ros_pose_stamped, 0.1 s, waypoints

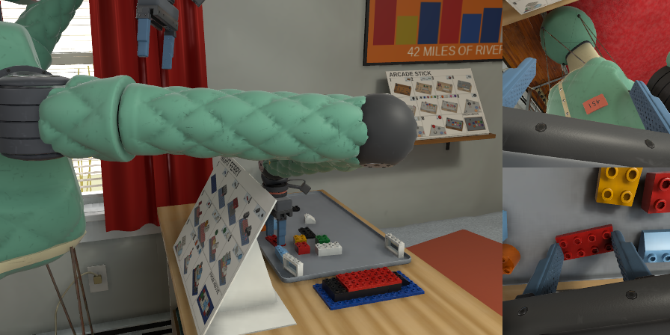R 667 -117 823, 0 0 -100, -19 -98 0, 56. L 364 -90 1310, -21 -15 -97, -72 -65 26, 110. Base. Camera -42 -1020 1336, 55 79 -27, 82 -58 -2
right_pose: {position: {x: 0.6669, y: -0.1167, z: 0.8233}, orientation: {x: -0.995, y: 0.098, z: 0.002, w: 0.000}}
right_gripper: {position: 0.0565}
left_pose: {position: {x: 0.3641, y: -0.0903, z: 1.3102}, orientation: {x: 0.905, y: -0.404, z: -0.067, w: 0.112}}
left_gripper: {position: 0.1100}
base: {forward: 0.0000, left: 0.0000, turn_left: 0.000}

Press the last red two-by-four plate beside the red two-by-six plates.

right_pose: {position: {x: 0.6662, y: -0.1164, z: 0.8329}, orientation: {x: -0.996, y: 0.093, z: 0.000, w: 0.001}}
right_gripper: {position: 0.0466}
left_pose: {position: {x: 0.3636, y: -0.0907, z: 1.3102}, orientation: {x: 0.906, y: -0.403, z: -0.064, w: 0.112}}
base: {forward: 0.0000, left: -0.0005, turn_left: 0.000}
